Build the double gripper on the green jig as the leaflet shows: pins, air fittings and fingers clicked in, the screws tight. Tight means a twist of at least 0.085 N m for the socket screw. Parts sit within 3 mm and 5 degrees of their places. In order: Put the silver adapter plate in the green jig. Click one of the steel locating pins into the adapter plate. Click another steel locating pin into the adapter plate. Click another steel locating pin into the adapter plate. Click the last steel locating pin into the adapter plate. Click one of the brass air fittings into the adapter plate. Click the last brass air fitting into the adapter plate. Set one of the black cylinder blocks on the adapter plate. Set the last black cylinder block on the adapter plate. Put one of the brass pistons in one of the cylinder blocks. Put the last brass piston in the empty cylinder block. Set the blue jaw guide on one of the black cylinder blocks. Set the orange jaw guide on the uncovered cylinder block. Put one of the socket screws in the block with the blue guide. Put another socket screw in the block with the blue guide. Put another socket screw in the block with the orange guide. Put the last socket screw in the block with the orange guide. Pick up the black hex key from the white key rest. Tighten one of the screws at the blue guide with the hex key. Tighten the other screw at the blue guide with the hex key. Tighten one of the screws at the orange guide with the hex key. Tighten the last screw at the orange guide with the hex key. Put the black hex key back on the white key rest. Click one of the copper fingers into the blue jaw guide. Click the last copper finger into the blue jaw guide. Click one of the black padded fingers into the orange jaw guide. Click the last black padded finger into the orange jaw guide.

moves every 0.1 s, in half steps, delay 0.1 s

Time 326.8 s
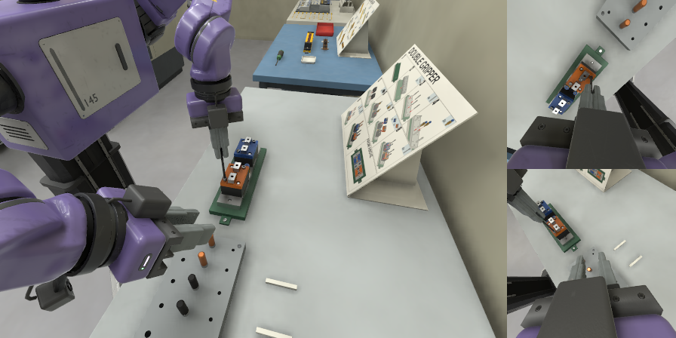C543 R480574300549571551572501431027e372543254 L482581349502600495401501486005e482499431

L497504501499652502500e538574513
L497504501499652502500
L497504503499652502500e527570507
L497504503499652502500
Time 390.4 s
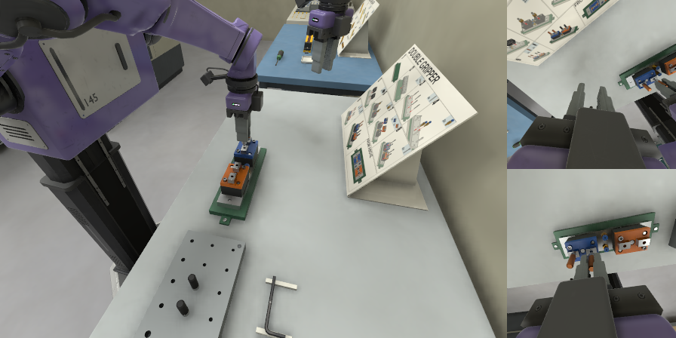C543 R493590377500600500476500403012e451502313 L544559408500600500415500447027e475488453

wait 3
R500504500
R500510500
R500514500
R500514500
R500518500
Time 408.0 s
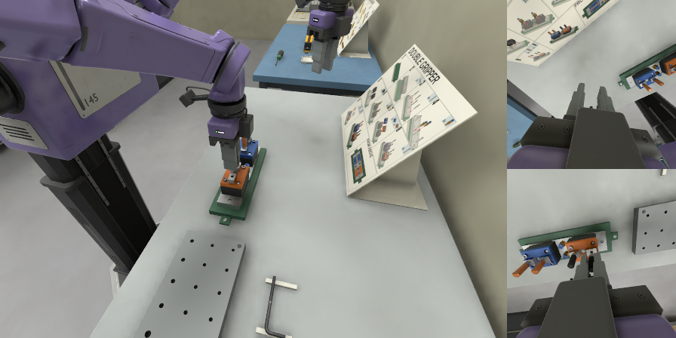C543 R488590350500600500476500403012e440502289 L545559408500600500415500447027e475488453

R500500500
hold
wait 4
R500504500
R498510499501500498500
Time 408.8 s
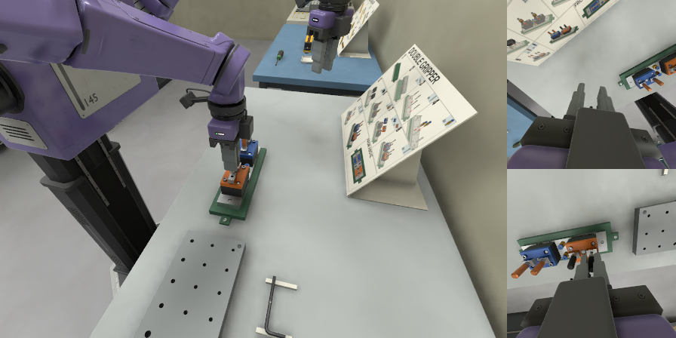C543 R488590350500600500476500403012e440502289 L544559408500600500415500447027e475488453

R498514499
R498516499
R500518500
R500524500
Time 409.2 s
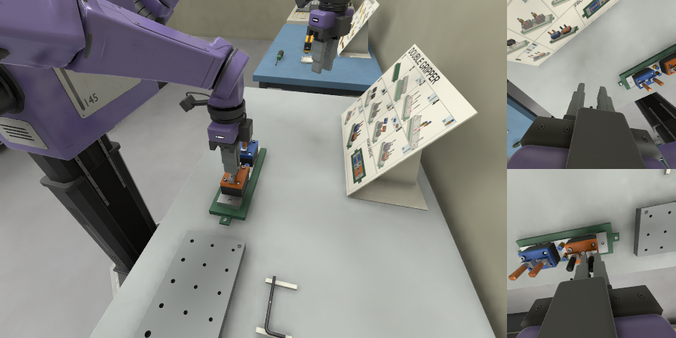C543 R487592350501600500476500403012e441503289 L544559408500600500415500447027e475488453

R500526500
R500522500
R500520500
R500518500
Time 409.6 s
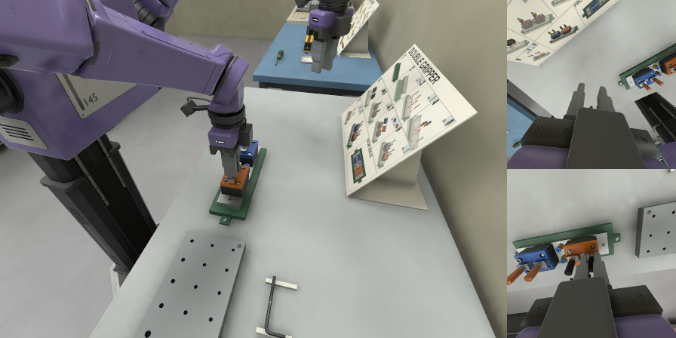C543 R487594350501600500476500403012e442503289 L544559408500600500415500447027e475488453

R500512500
R500506500e500506496
R500500500e500504496
R500496500e499502497
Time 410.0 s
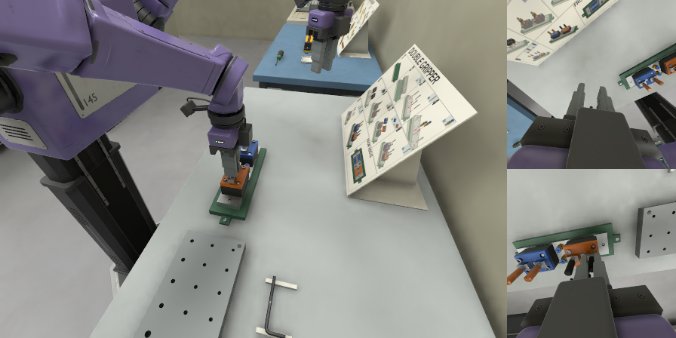C543 R487594350501600500476500403012e442503289 L544559408500600500415500447027e475488453

R500494500e498500499
Re498500499
hold
hold
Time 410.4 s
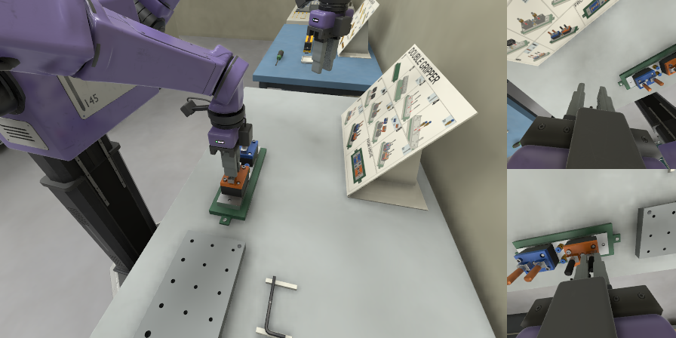C543 R487594350501600500476500403012e441504289 L545559408500600500415500447027e475488453

R500496500
R500498500500500500511
hold
hold
hold
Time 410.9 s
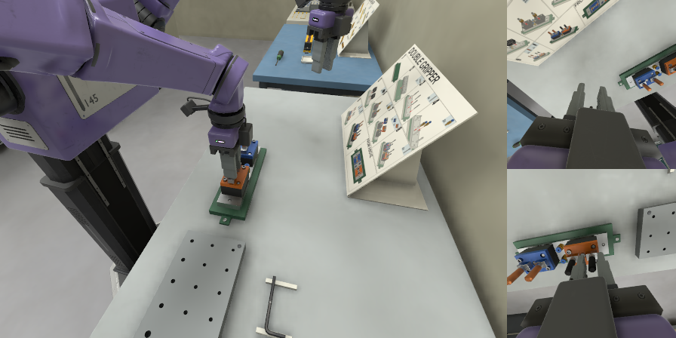C543 R488594350501600500476500403023e441504289 L544559408500600500415500447027e475488453

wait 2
R500480500
R499456497
R494426487e469470486
R488412470500500500527e455468471
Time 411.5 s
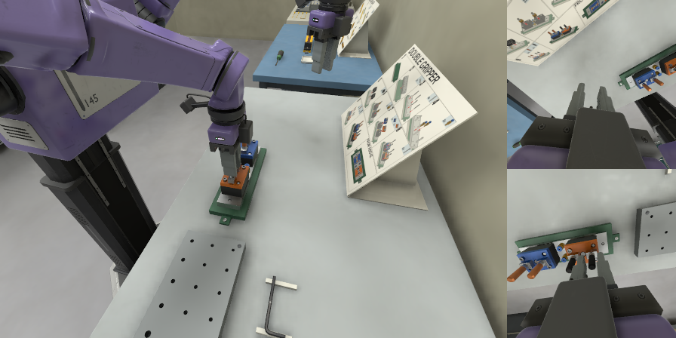C543 R488591350501600500476500403023e440502289 L545559408500600500415500447027e475488453

R481412441e438472451
R472420413e422480436
R465430393499500502500e411490428
R464436386e406500428
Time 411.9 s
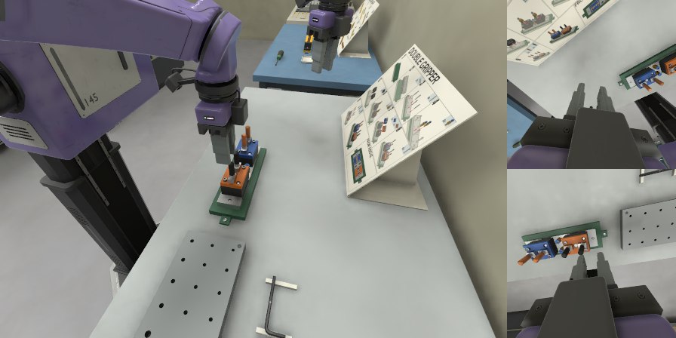C543 R484575339501600501476501403023e426497278 L544559408500600500415500447027e475488453

R463440388e408508435
R465444393e412512445
R470454408e425514457
R475468428e442514468
